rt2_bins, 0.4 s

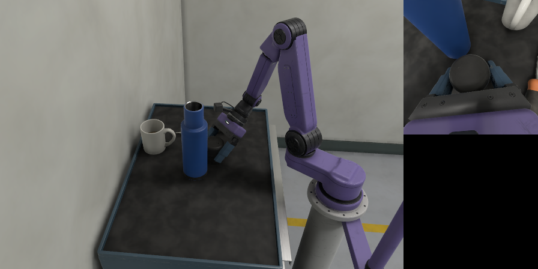R 375 -145 30, 56 43 -71, 61 -79 0, 77. Camera 324 672 759, 8 -77 -63, -100 -10 -1

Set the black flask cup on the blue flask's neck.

0 128 127 138 128 128 128 58
